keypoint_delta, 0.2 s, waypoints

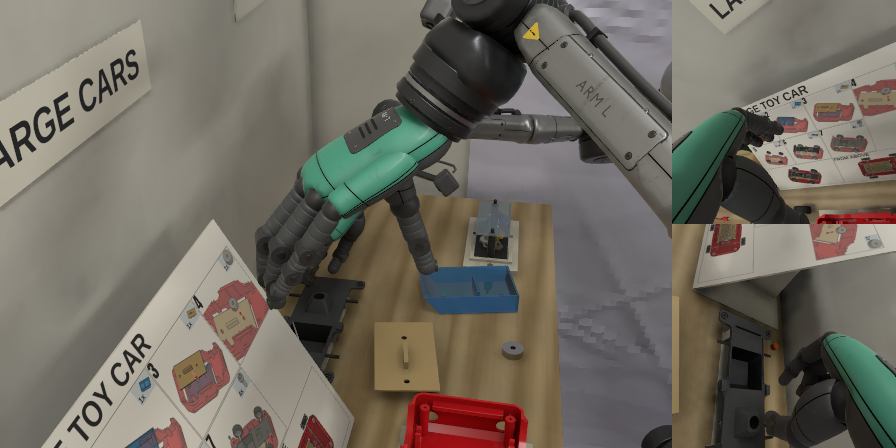R -34 550 836, -24 96 13, -65 -6 -76, 18, tips 15 24 124, 15 70 125, 7 44 74, -10 40 66, -22 39 60. L 3 314 482, 0 100 0, 99 0 15, 96, tips 15 12 123, 21 -106 124, 4 -106 125, -13 -107 122, -28 -104 102. Base. Camera 654, -1 50 87, 100 3 0

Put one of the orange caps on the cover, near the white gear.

R465501468481497498495498498i500500500m500500500r500500500l500500500 L500500500500500500500500500
